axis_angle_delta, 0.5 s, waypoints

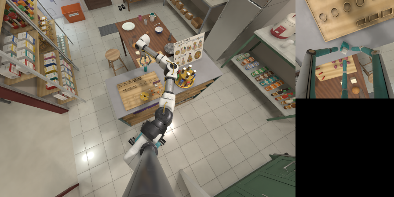R 563 -640 135, 0 0 -100, 97 26 0, 53, tips 0 -33 199, 28 17 200, -29 16 199. Base. Head -50 68. Camera 26 -55 1042, 24 -28 -93, -76 -65 0

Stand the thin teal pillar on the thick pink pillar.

position: 0.0 0.1 -5.4; rotation: -0.26 0.92 0.29 0.1; gripper: 5.2; thumb: 0.0 0.0 0.0; index: 0.0 0.0 0.0; middle: 0.0 0.0 0.0
base: 0.0 0.0 0.0
head: 0.1 0.0
